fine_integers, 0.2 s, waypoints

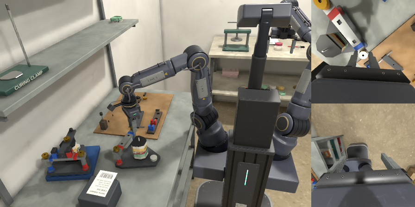R 418 -153 311, 0 0 -100, 0 -100 0, 110. L -122 519 112, 0 0 -100, 74 67 0, 32. Base. Camera -953 124 799, 81 26 -53, 27 -96 -7
41778,-15281,31125,31410,0,-14,11000,-12182,51933,11249,-12727,-28665,-23,3234,0,0,0

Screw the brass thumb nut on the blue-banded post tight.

41780,-15293,31120,31417,0,-15,11000,-12236,51947,11208,-5290,-30974,-82,3234,1,-2,-1
